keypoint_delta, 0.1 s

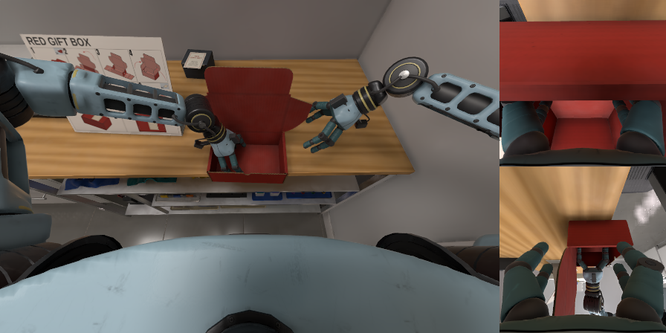R 176 391 320, -64 77 2, -3 0 -100, 95, tips 19 -56 131, 19 56 131, -19 56 131, -19 -56 131. L -43 498 287, 35 94 -1, 5 0 100, 95, tips 19 55 131, 19 -56 131, -19 -56 131, -19 56 131. Base. Head 0 63. Camera 1361, 0 89 46, 100 0 0

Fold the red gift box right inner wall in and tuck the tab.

R492496463501500506500501497t500500500i500500500m500500500r500500501 L499510501502500483503499512t500497500i500509502m500500500r500499500 B500500500 E500500
